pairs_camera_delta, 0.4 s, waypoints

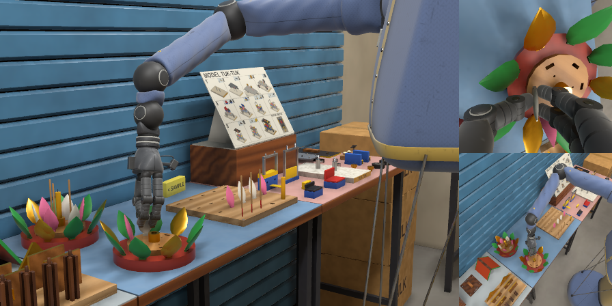R -211 164 1513, -2 99 -12, 47 -10 -88, 2, tips 0 -13 176, 15 11 178, -15 11 178. Base. Camera 503, -1 -98 -19

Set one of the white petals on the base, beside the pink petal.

position x=+0 y=+2 z=+0 rotation rx=+0.1 ry=+0.0 rz=+0.0 grip=+9 thumb thumb_x=+0 thumb_y=-5 thumb_z=+0 index index_x=+0 index_y=+5 index_z=+0 middle middle_x=+0 middle_y=+5 middle_z=+0 | base forward=+0 left=+0 turn_left=+0.0
